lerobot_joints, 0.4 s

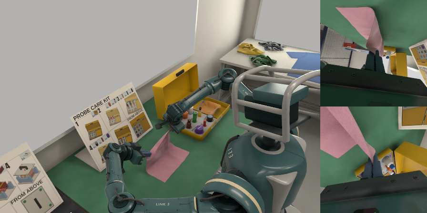R joints 110 26 -115 102 80 -90 -3, 502 -174 916, 30 -41 -86, 91 -14 38, 2. L joints 79 34 -87 75 138 -66 99, 502 34 902, -23 -81 -54, 96 -28 1, 2. Torso joints 323. Base. Camera -57 705 1753, 49 -67 -56, -81 -59 0
{"right_j1.pos": 109.5, "right_j2.pos": 26.2, "right_j3.pos": -114.9, "right_j4.pos": 102.0, "right_j5.pos": 79.6, "right_j6.pos": -89.7, "right_j7.pos": -3.0, "right_grip.pos": 2, "left_j1.pos": 78.6, "left_j2.pos": 33.7, "left_j3.pos": -86.8, "left_j4.pos": 74.9, "left_j5.pos": 138.1, "left_j6.pos": -65.9, "left_j7.pos": 98.6, "left_grip.pos": 2, "t1.pos": 323.1, "forward.pos": 0.0, "left.pos": 0.0, "turn_left.pos": 0.0}

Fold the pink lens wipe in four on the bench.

{"right_j1.pos": 109.4, "right_j2.pos": 27.1, "right_j3.pos": -117.3, "right_j4.pos": 109.6, "right_j5.pos": 75.3, "right_j6.pos": -88.7, "right_j7.pos": 11.2, "right_grip.pos": 0, "left_j1.pos": 77.5, "left_j2.pos": 34.2, "left_j3.pos": -87.3, "left_j4.pos": 77.1, "left_j5.pos": 137.2, "left_j6.pos": -67.5, "left_j7.pos": 97.0, "left_grip.pos": 0, "t1.pos": 322.1, "forward.pos": -0.1, "left.pos": -0.1, "turn_left.pos": 0.0}
